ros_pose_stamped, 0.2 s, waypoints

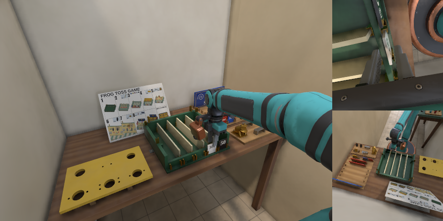R 393 -106 883, 0 1 -100, -100 2 0, 24. Base. Camera -72 333 1354, 83 -36 -43, -43 -90 -6
pose: {position: {x: 0.3933, y: -0.1057, z: 0.8828}, orientation: {x: -0.701, y: 0.713, z: 0.002, w: 0.004}}
gripper: {position: 0.0238}
base: {forward: 0.0000, left: 0.0000, turn_left: 0.000}

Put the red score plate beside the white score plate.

pose: {position: {x: 0.4037, y: -0.1190, z: 0.9270}, orientation: {x: -0.701, y: 0.713, z: 0.002, w: 0.004}}
base: {forward: 0.0000, left: -0.0001, turn_left: 0.000}
